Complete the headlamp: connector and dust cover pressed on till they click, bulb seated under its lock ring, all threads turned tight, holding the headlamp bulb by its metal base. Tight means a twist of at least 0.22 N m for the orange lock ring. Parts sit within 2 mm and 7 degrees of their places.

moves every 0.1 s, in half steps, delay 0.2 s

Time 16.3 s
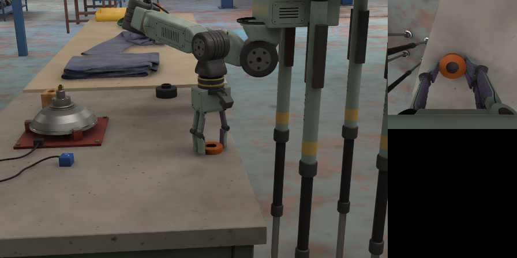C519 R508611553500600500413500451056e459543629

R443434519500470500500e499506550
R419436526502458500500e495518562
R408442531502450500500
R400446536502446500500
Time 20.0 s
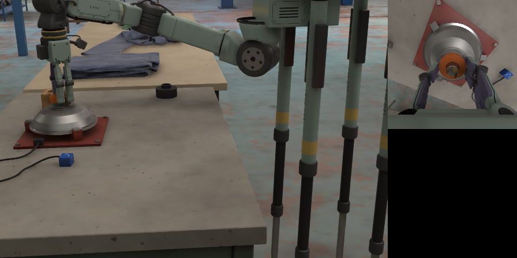C519 R407588588500600500558500418056e461548657

R500502498498526500500
R500502500498558500500
R500502500500588500500
R500502498500606500500
R500502498498614500500
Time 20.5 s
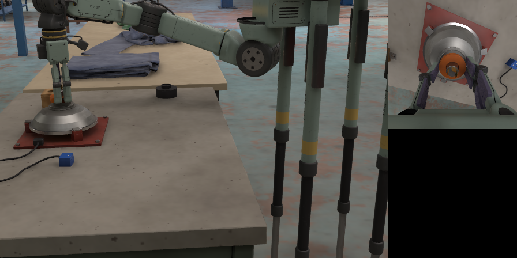C519 R407588588500600500524500403056e462546657

R500502498500618500500
R500502500500616500500
R500502500500618500500
R500502500500618500500
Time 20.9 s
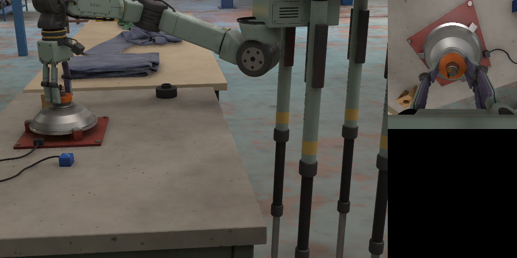C519 R407588588500600500443500418056e463543657

R500502498500620500500
R500502498500620500500
R500502500500616500500
R500502500500618500500
